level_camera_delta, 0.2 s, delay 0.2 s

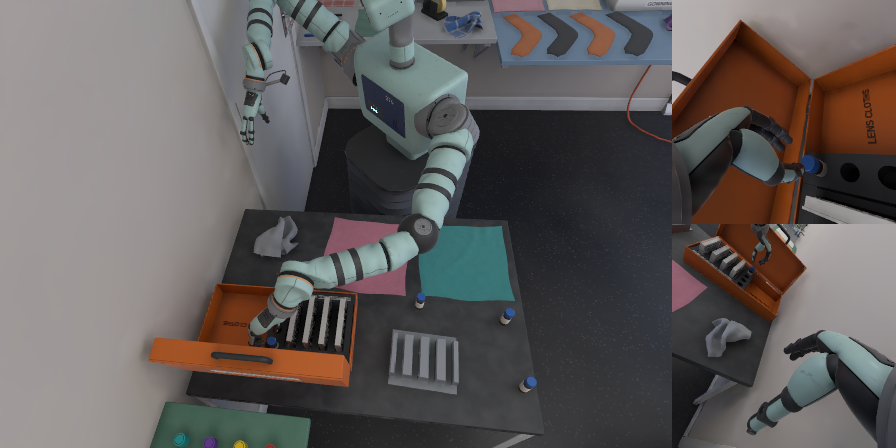R -288 736 894, 0 100 0, -42 0 -91, 81, tips 13 -10 103, 18 89 104, 3 90 105. L -234 881 330, -5 100 -2, 81 5 58, 27, tips 13 -20 105, 18 -59 105, 3 -59 105. Base. Camera 1010, -6 80 59, 100 8 0

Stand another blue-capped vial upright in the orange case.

R499500500500500500500t500500500i500500500 L529500509500496500508t500505500i500496500m500496500 B500500500
